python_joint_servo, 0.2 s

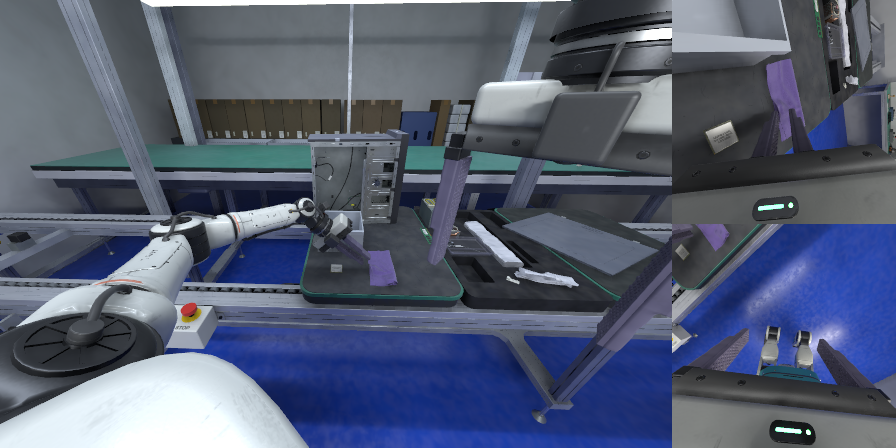R joints 138 -3 -99 69 -42 97 -108, 365 73 348, 0 0 -100, 0 -100 0, 128. L joints 57 69 -62 69 -62 52 23, 603 440 53, 56 -46 -69, 42 -56 71, 20. Torso joints 255. Camera 132 67 501, 60 64 -48, 73 -68 0
right.servo_j([2.401, -0.057, -1.726, 1.208, -0.727, 1.696, -1.890])
right.gripper.move(0.128)
left.servo_j([1.001, 1.209, -1.080, 1.207, -1.080, 0.906, 0.410])
left.gripper.move(0.020)
torso.move(0.255)

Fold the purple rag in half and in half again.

left.servo_j([1.062, 1.168, -1.080, 1.140, -1.122, 1.035, 0.296])
